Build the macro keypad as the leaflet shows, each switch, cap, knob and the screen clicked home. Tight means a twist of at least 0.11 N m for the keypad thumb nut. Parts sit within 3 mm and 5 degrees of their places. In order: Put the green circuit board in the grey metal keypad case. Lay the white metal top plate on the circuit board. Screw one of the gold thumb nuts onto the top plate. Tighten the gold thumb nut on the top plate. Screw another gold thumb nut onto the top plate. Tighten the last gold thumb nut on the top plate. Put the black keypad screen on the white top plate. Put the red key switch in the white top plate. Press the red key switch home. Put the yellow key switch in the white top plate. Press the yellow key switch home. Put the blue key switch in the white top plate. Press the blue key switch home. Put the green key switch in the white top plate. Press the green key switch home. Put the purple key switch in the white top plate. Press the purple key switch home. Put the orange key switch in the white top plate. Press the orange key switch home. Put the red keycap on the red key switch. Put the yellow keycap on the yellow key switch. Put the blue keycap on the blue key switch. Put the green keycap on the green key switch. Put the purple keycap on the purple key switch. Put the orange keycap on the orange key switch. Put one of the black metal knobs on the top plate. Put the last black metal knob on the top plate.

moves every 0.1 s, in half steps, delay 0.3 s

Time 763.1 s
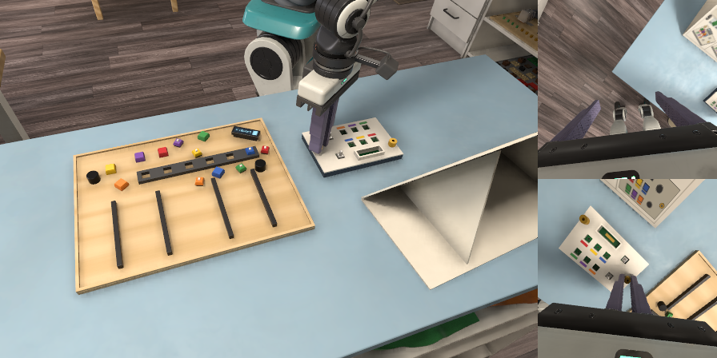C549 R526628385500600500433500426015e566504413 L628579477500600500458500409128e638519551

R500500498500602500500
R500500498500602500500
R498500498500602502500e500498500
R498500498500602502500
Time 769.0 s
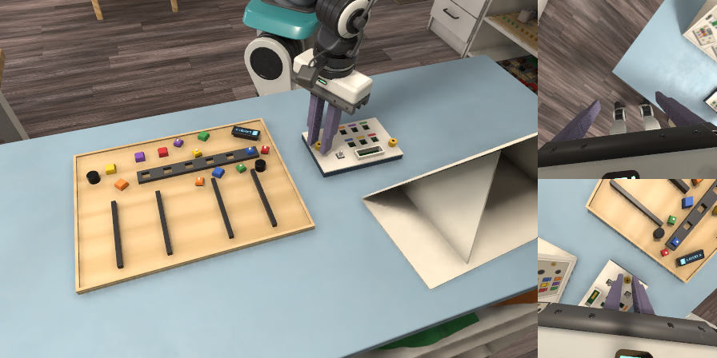C549 R526628385500600500422500562021e567504413 L628579477500600500458500409128e638519551

R500500500500396500500
R500500500500396498500e493494495
R500500500500398500500
R500500500500398500500
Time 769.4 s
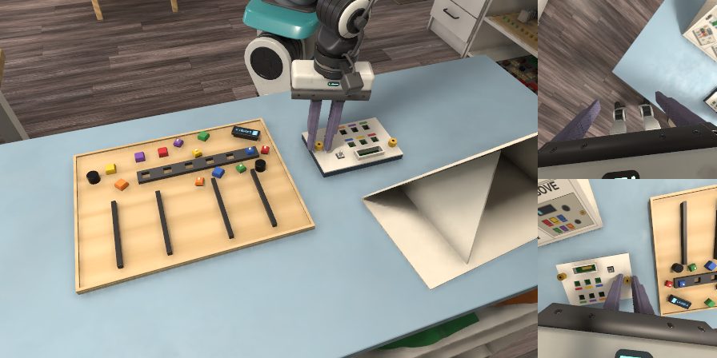C549 R526628385500600500401500490021e566503413 L628579477500600500458500409128e638519551

R500500500500398500500e493496497
R500500500500398500500
R500500500500420500500
R500500500500462500500
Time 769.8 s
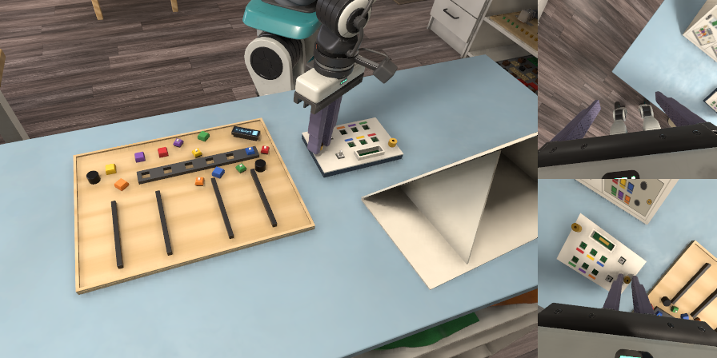C549 R526628385500600500437500422021e566503412 L628579477500600500458500409128e638519551

R500500500
hold
R500500500500500500479
hold
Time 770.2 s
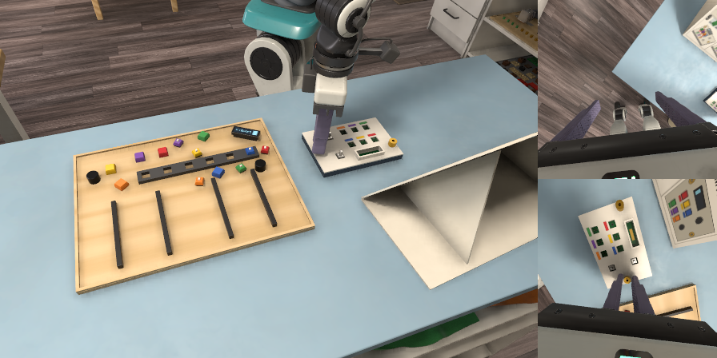C549 R526628385500600499487499401021e565502412 L628579477500600500458500409128e638519551

hold
hold
hold
hold
R500500500500524500500
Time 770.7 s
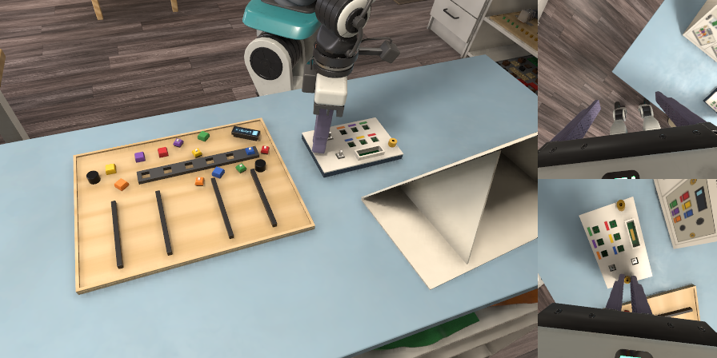C549 R526628385500600500488500401015e565502412 L628579477500600500458500409128e638519551

R500500500500564500500
R500500500500592500500
R500500500500600500500
R500500500500602500500e498498498
R500500500500602500500
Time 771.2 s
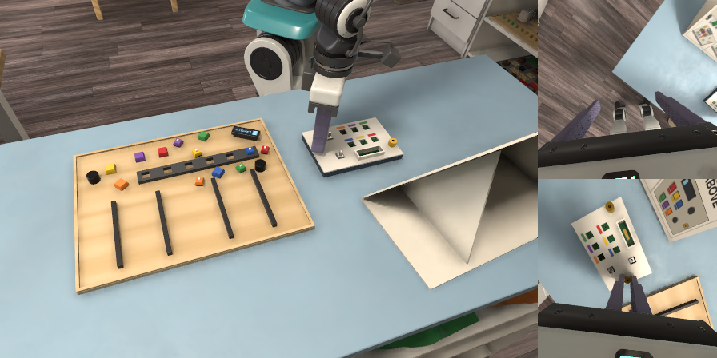C549 R526628385500600500466500406015e565502412 L628579477500600500458500409128e638519551

R500500500500602500500
R500500500500602500500
R500500500500602500500
R500500500500600500500
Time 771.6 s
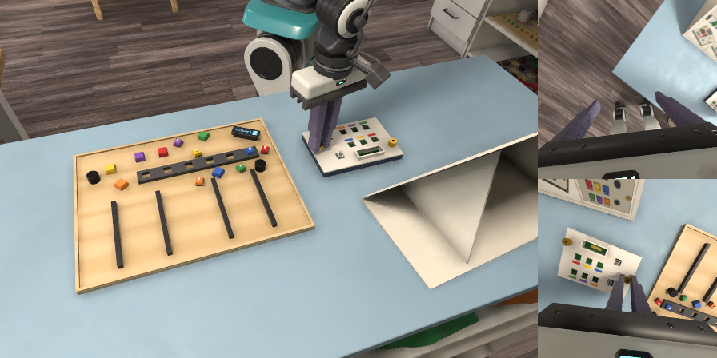C549 R526628385500600500410500456015e565502412 L628579477500600500458500409128e638519551

R500500500500600500500
R500500500500602500500e498498498
R500500500500602500500
R500500500500602500500
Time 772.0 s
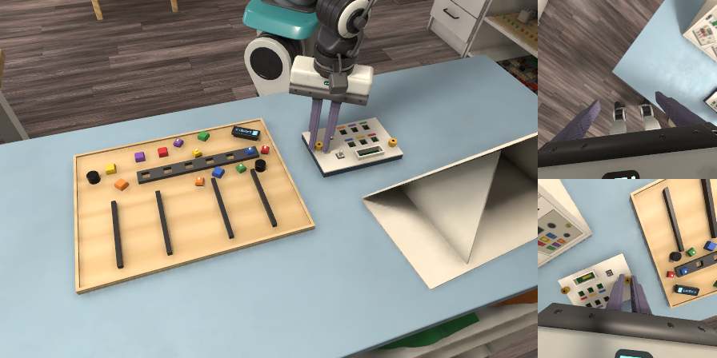C549 R526628385500600500405500531015e566503413 L628579477500600500458500409128e638519551

R500500500500602500500
R500500500500602500500
R500498500500602500500
R500498500500602500500e498494500
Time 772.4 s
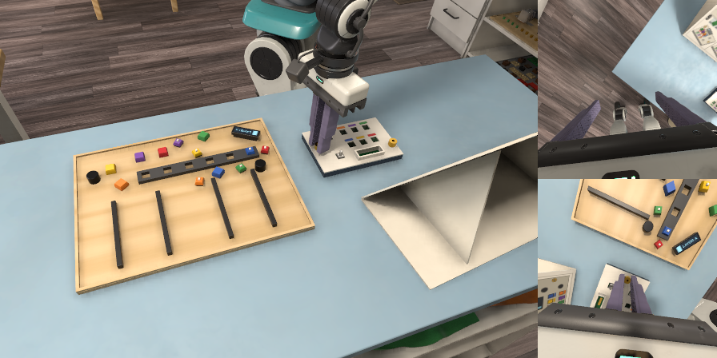C549 R526628385500600500454500589015e567504413 L628579477500600500458500409128e638519551

R500498500500602500500
R500498500500602500500
R500498500500600500500
R500498500500600500500
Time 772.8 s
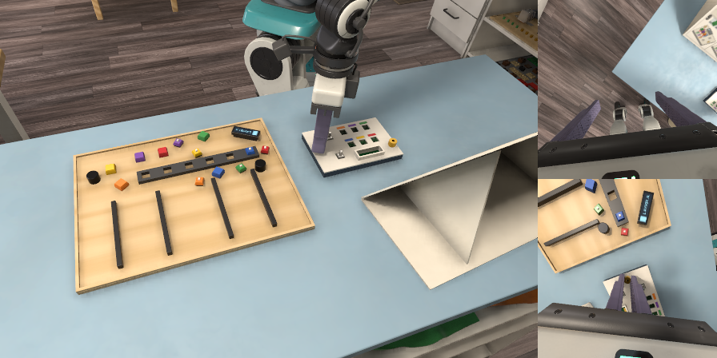C549 R526628385500600500530500596015e567504413 L628580477500600500458500409128e638519551

R500498500500602500500e498500498
R500498500500602500500
R500498500500602500500
R500498500500602500500
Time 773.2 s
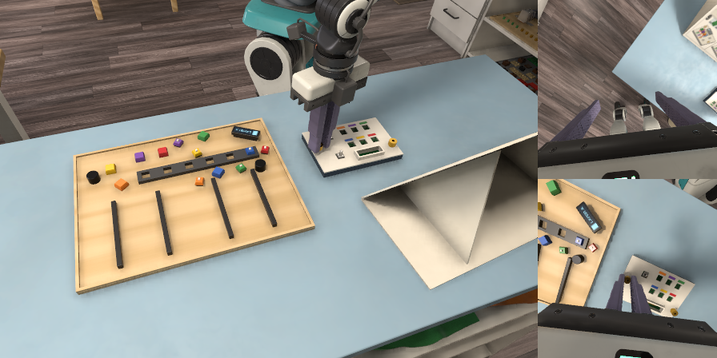C549 R526628385500600500588500548015e567504413 L628579477500600500458500409128e638519551

R500498500500602500500
R500498500500602500500e498494500
R500498500500582500500
R500498500500546500500
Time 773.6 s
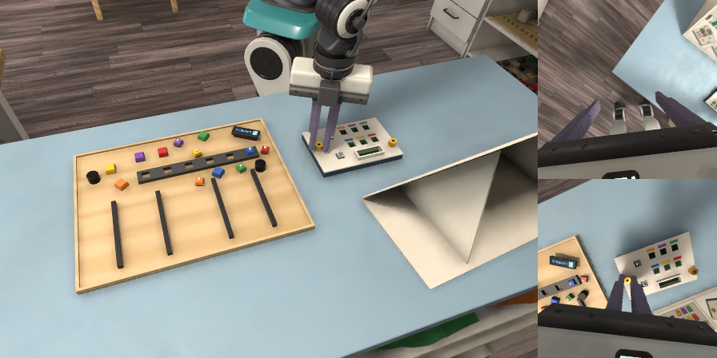C549 R526628385500600500596500473015e567505413 L628579477500600500458500409128e638519551

R500498500500518500500
hold
hold
R500498500500500500510
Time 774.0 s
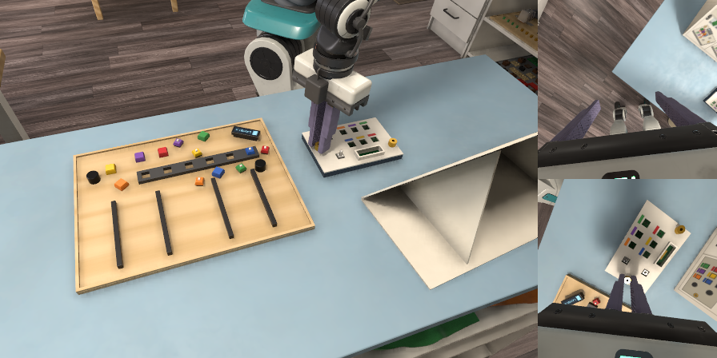C549 R526628385500600500566500425015e567504413 L628579477500600500458500409128e638519551

R500498500500500500506
hold
hold
R500500500500492500500
R500500500500456500500
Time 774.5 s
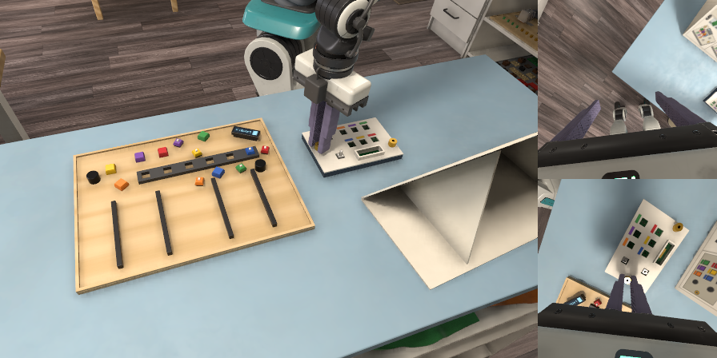C549 R526628385500600500564500423015e567504413 L628579477500600500458500409128e638519551

R500500500500418500500
R500500500500402500500
R500500500500398500500e495496497
R500500500500396500500
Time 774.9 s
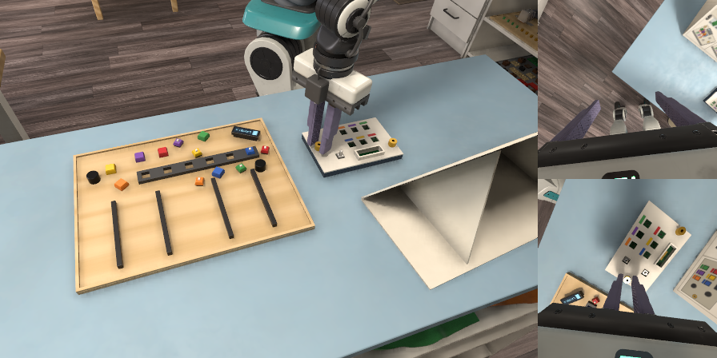C549 R526628385500600500574500433021e567504413 L628579477500600500458500409128e638519551

R500500500500398500500
R500500500500398500500
R500500500500398500500
R500500500500398500500
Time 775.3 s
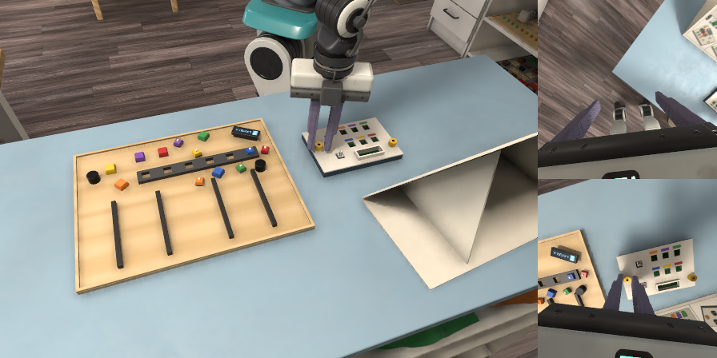C549 R526628385500600500600500503021e567504413 L628579477500600500458500409128e638519551

R500500500500396500500e498496498
R500500500500396500500
R500500500500398500500
R500500502500398500500
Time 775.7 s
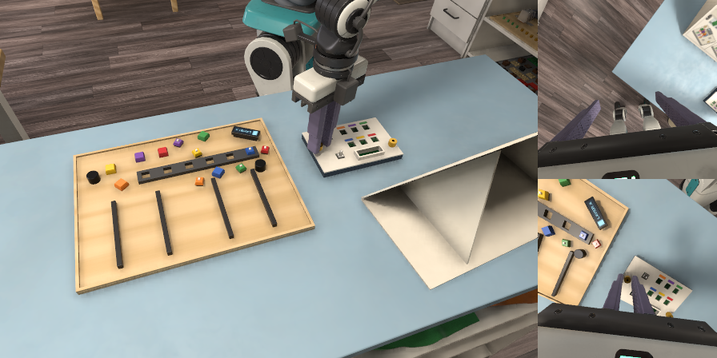C549 R526628385500600500569500572021e567504413 L628579477500600500458500409128e638519551

R500500500500398500500
R498500500500398500500e495496497
R500500500500398500500
R500500500500398500500
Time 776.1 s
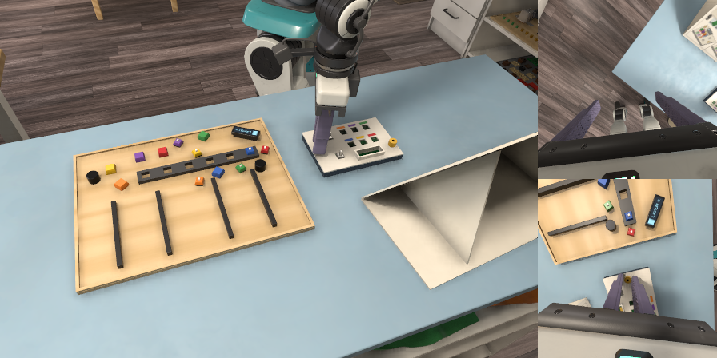C549 R526628385500600500498500600021e567504413 L628579477500600500458500409128e638519551

R500500500498396500500
R500500500500398498500
R500500500500398500500e493494497
R500500500500398500500
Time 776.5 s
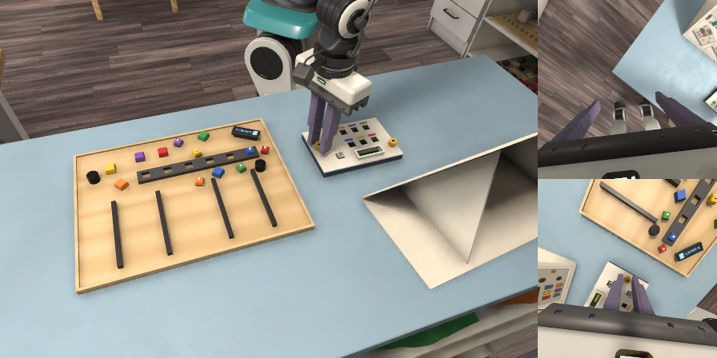C549 R526628385500600500428500570021e567504413 L628579477500600500458500409128e638519551

R500500502500398500500
R500500500500398500500
R500500500500396500500
R500500500500396500500e493496495
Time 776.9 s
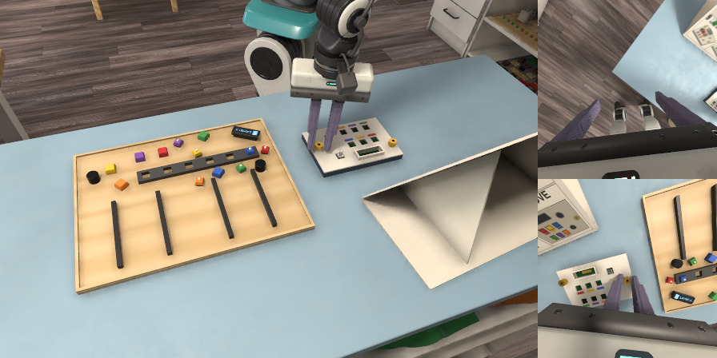C549 R526628385500600500400500499021e566503413 L628580477500600500458500409128e638519551

R500500500500398500500
R500500500500398500500
R500500498500404500500
R500500500500440500500
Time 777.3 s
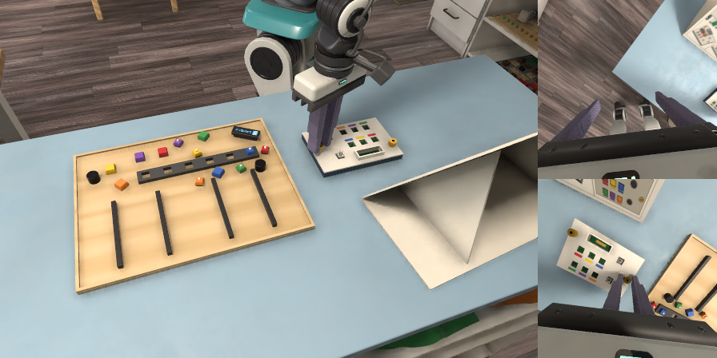C549 R526628385500600500430499429021e565502412 L628579477500600500458500409128e638519551

hold
hold
R500500500500500500480
hold
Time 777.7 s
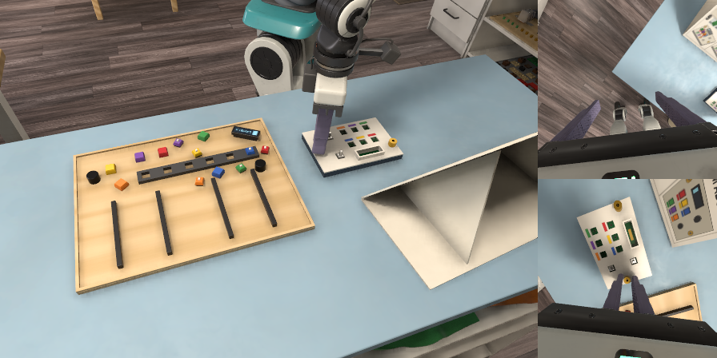C549 R526628385500600499487499401021e565502412 L628579477500600500458500409128e638519551

hold
hold
hold
hold
R500500500500508500500
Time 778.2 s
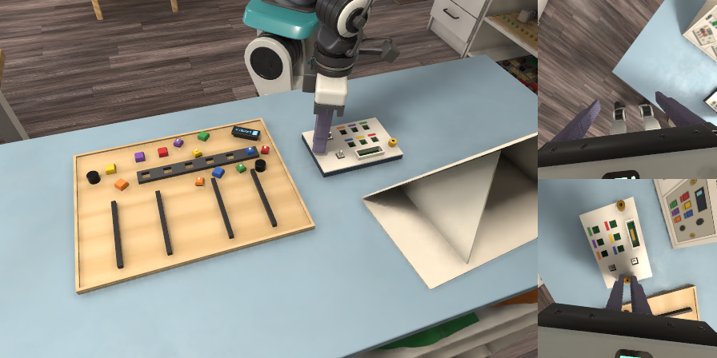C549 R526628385500600499488499401015e565502412 L628579477500600500458500409128e638519551

R500500500500544500500
R500500500500580500500
R500500500500598500500e498500498
R500500500500602500500
R500500500500602500500
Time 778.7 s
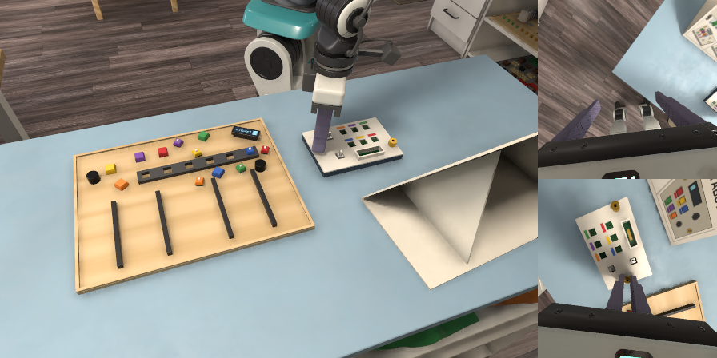C549 R526628385500600500474500404014e565502412 L628579477500600500458500409128e638519551

R500500500500602500500
R500500500500602500500
R500500500500600500500
R500500500500600500500
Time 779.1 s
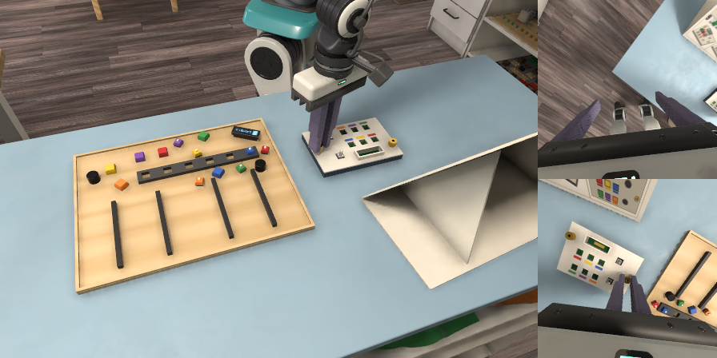C549 R526628385500600500415500448014e566503412 L628579477500600500458500409128e638519551

R500500500500602500500e498498498
R500500500500602500500
R500500500500602500500
R500500500500602500500
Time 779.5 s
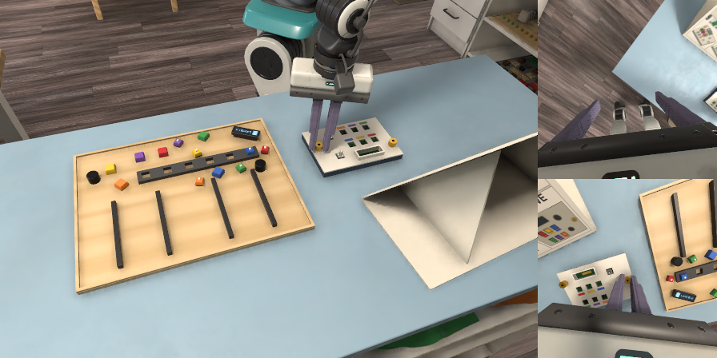C549 R526628385500600500402500522014e567504413 L628579477500600500458500409128e638519551

R500500500500602500500
R500500500500602500500
R500500500500602500500
R500500500500602500500e498496500
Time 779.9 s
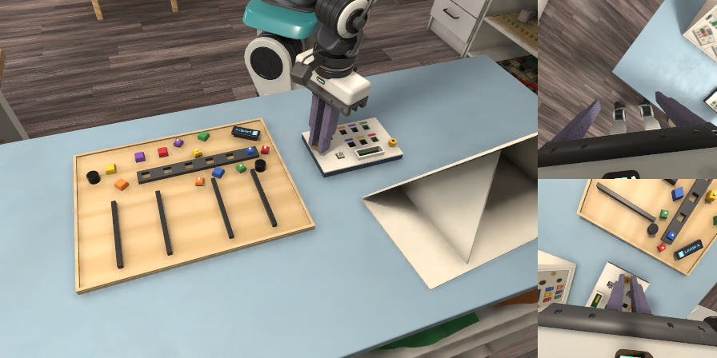C549 R526628385500600500446500584014e567504413 L628579477500600500458500409128e638519551

R500500500500602500500
R500500500500600500500
R500500500500600500500
R500500500500602500500
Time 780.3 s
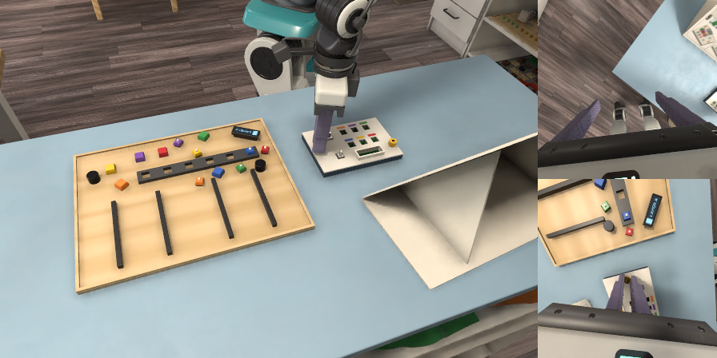C549 R526628385500600500520500598014e567504413 L628580477500600500458500409128e638519551

R500500500500602500500
R500498500500602500500e498496498
R500498500500602500500
R500498500500602500500
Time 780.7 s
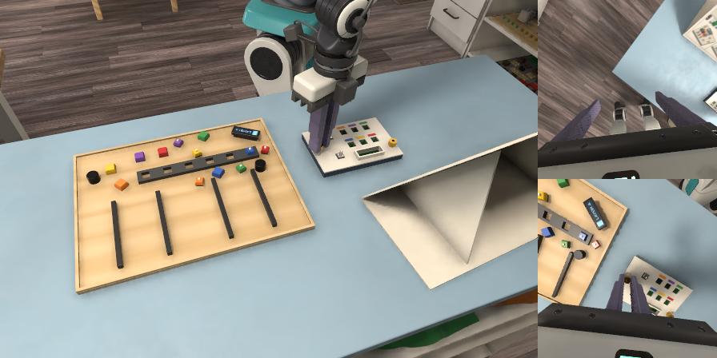C549 R526628385500600500583500556014e567504413 L628579477500600500458500409128e638519551

R500498500500602500500
R500498500500602500500
R500498500500594500500
R500498500500564500500
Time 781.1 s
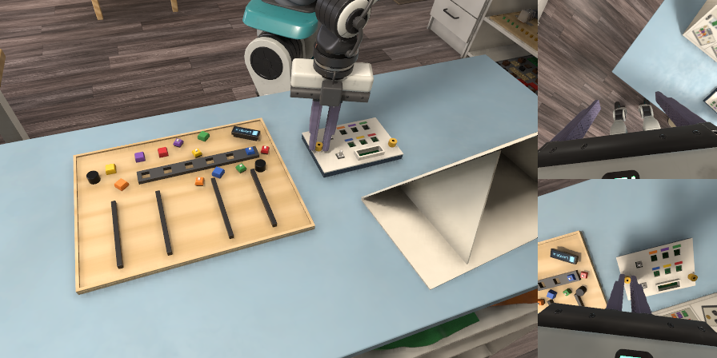C549 R526628385500600500598500482014e567504413 L628579477500600500458500409128e638519551

R500498500500530500500
R500498500500510500500
hold
hold
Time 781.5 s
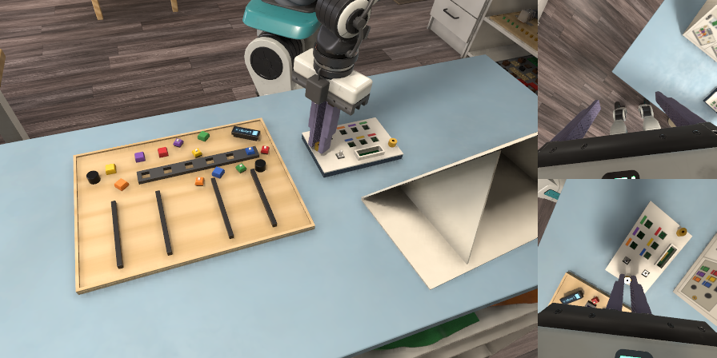C549 R526628385500600500568500426014e568505413 L628579477500600500458500409128e638519551

R500498500500500500510
R500498500500500500507
hold
R500500500
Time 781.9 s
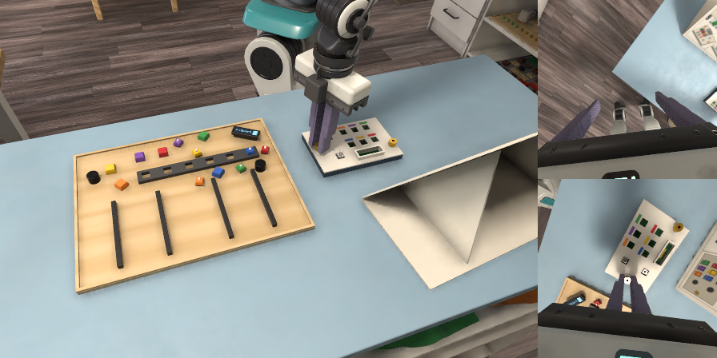C549 R526628385500600500564500423014e568505413 L628579477500600500458500409128e638519551

R500500500500492500500
R500500500500456500500e496494499
R500500500500418500500
R500500500500402500500
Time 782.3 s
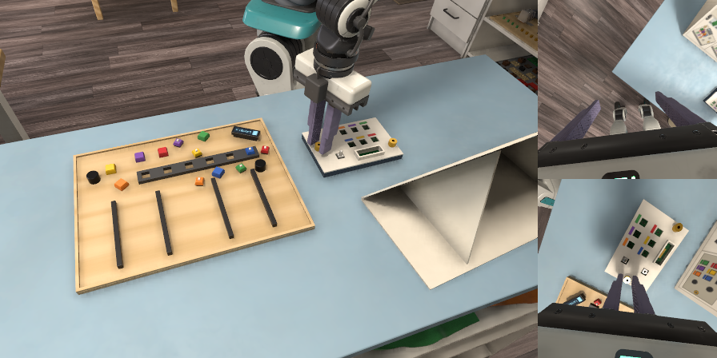C549 R526628385500600500565500424021e568505413 L628579477500600500458500409128e638519551

R500500500500398500500
R500500500500398500500
R500500500500398500500e495498497
R500500500500398500500
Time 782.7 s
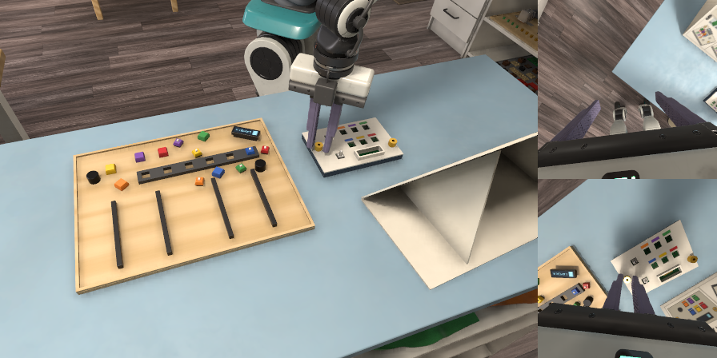C549 R526628385500600500597500474021e567504413 L628579477500600500458500409128e638519551

R500500500500396500500
R500500500500396500500
R500500500500398500500e498498498
R500500500500398500500
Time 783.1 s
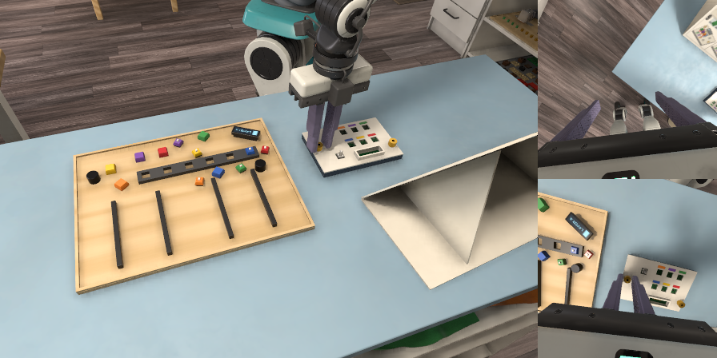C549 R526628385500600500587500549021e567504413 L628579477500600500458500409128e638519551

R500500500500398500500
R500500500500398500500
R500500500498398500500e498494500
R500500500498396500500
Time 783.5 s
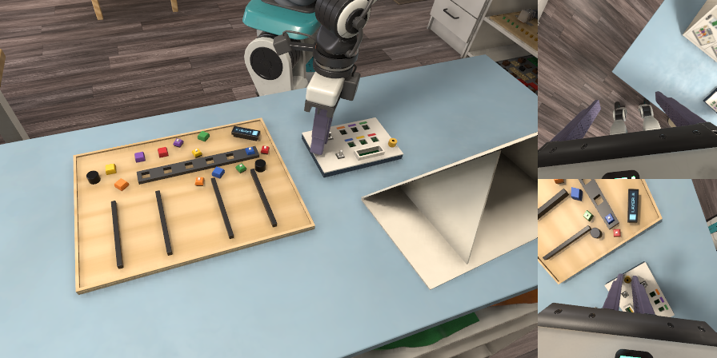C549 R526628385500600500527500596021e567504413 L628579477500600500458500409128e638519551

R500500502500396500500
R500500500500398500500
R500500500500398500500e495496497
R500500500500398500500
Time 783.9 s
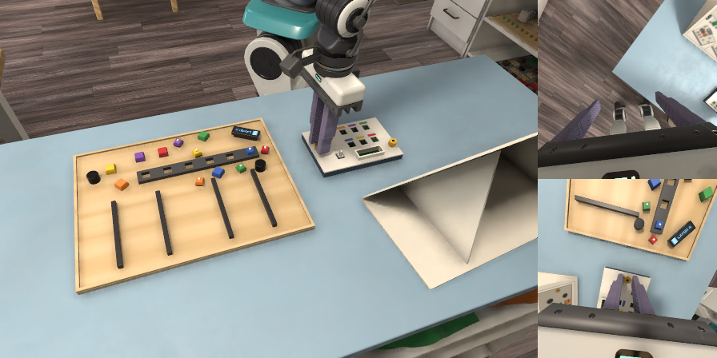C549 R526628385500600500451500587021e567503413 L628579477500600500458500409128e638519551

R500500500500398500500
R500500500500398500500
R500500500500398500500e493496497
R498500500500398500500
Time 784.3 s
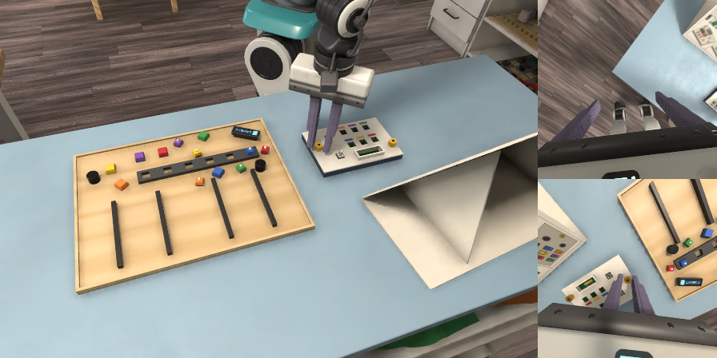C549 R526628385500600500404500528021e566503413 L628579477500600500458500409128e638519551

R498500500500398500500
R500500500500396500500
R502500500500396500500
R500500500500398500500e493494495
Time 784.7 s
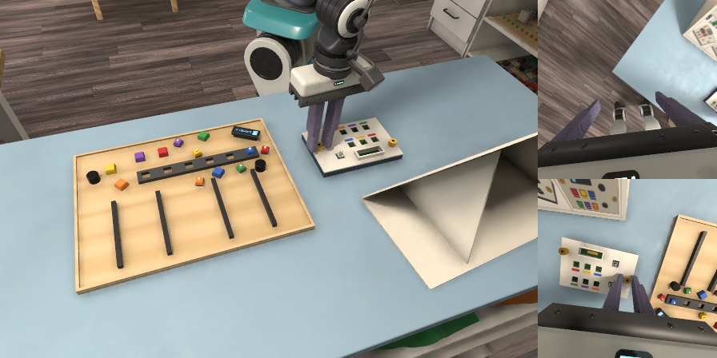C549 R526628385500600500412500452021e566503412 L628579477500600500458500409128e638520551

R500500500500406500500
R500500500500440500500
hold
R500500500
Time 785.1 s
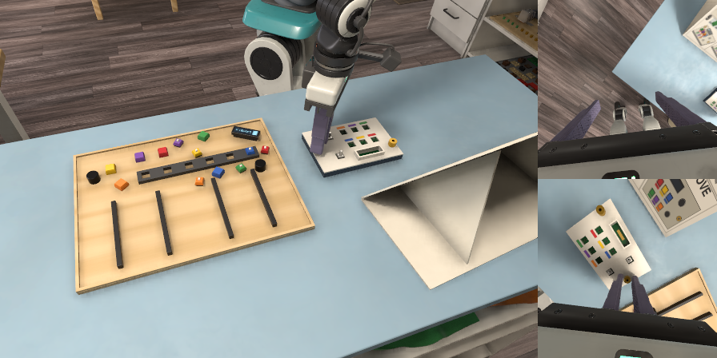C549 R526628385500600500471500404021e565502412 L628579477500600500458500409128e638519551

R500500500500500500479
hold
hold
hold
R500500500500508500500
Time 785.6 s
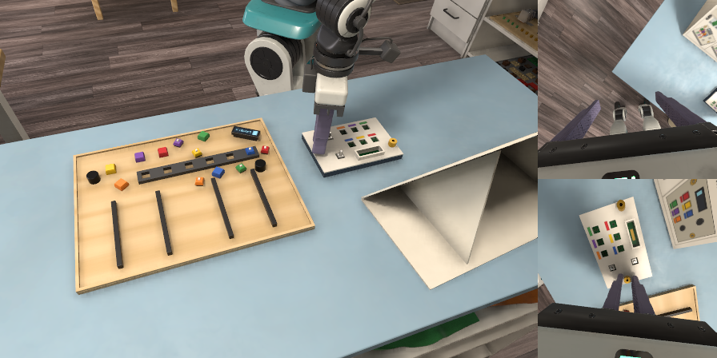C549 R526628385500600500488500401021e565502412 L628579477500600500458500409128e638519551

R500500500500544500500
R500500500500582500500
R500500500500598500500
R500500500500600500500
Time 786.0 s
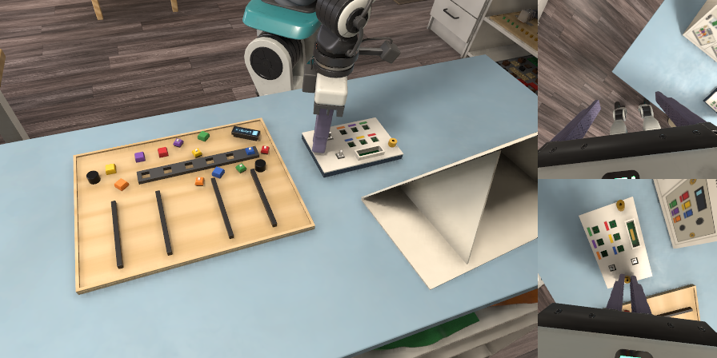C549 R526628385500600500486500401014e565502412 L628579477500600500458500409128e638519551

R500500500500600500500
R500500500500602500500
R500500500500602500500e498498498
R500500500500602500500
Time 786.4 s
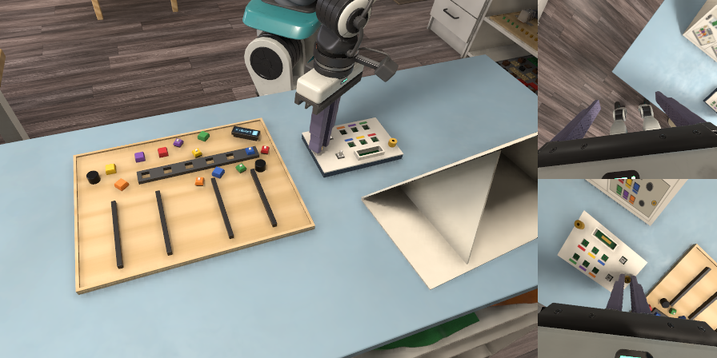C549 R526628385500600500427500432014e566503412 L628579477500600500458500409128e638519551

R500500500500602500500
R500500500500600500500
R500500500500600500500
R500500500500602500500
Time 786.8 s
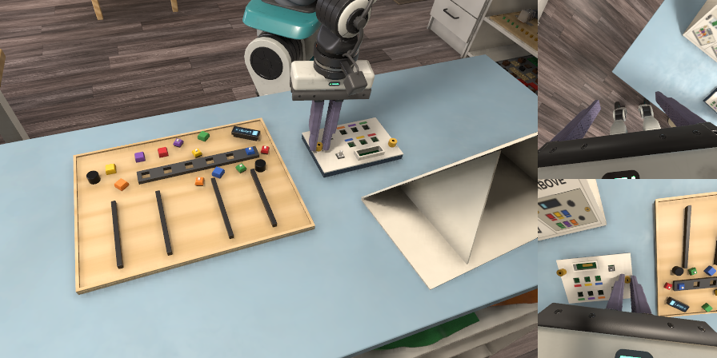C549 R526628385500600500400500503014e566503412 L628579477500600500458500409128e638519551

R500500500500602500500e498498500
R500500500500602500500
R500500500500602500500
R500500500500600500500
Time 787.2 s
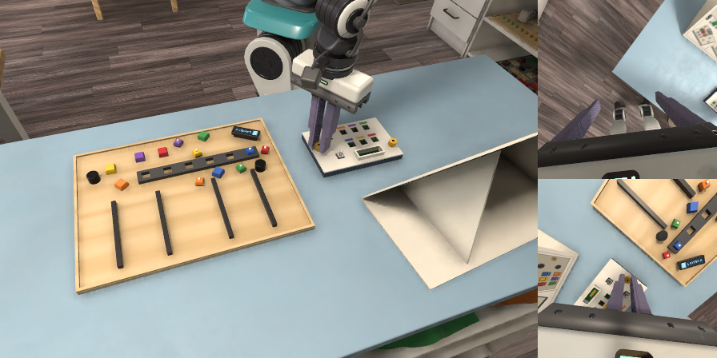C549 R526628385500600500430500571014e567504413 L628579477500600500458500409128e638519551

R500500500500600500500
R500500500500602500500e500496500
R500500500500602500500
R500500500500602500500
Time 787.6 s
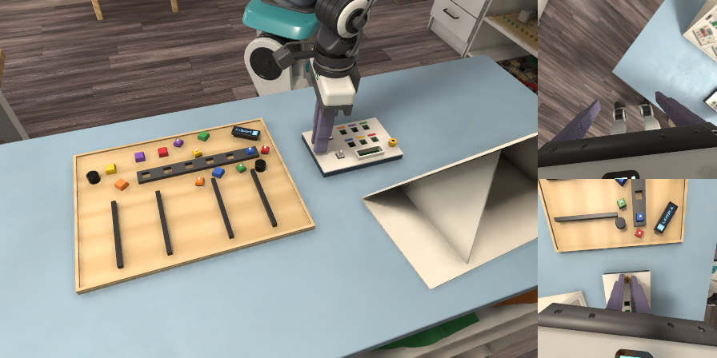C549 R526628385500600500499500600014e567504413 L628579477500600500458500409128e638519551

R500500500500604500500
R500500500500604500500
R500500500500604500500
R500500500500602500500
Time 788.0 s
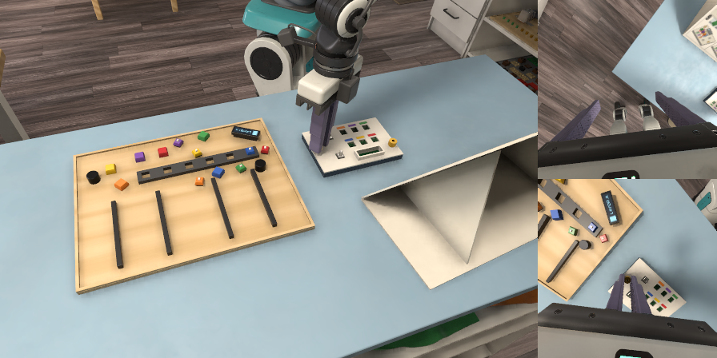C549 R526628385500600500569500573014e567504413 L628579477500600500458500409128e638519551

R500500500500602500500e495496497
R500500500500596500500
R500500500500566498500
R500500500500532500500
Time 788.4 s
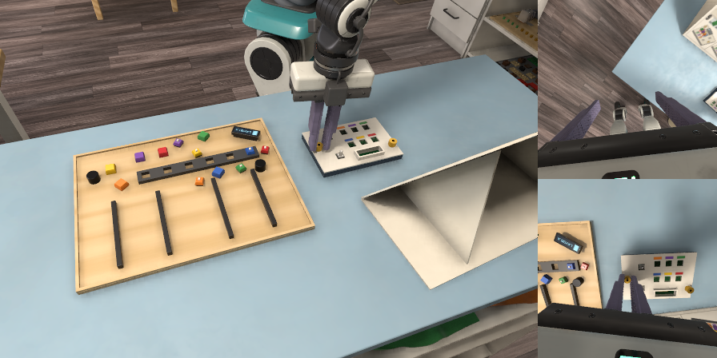C549 R526628385500600500600500504015e568505414 L628579477500600500458500409128e638519551

R500500500500512500500
hold
hold
hold
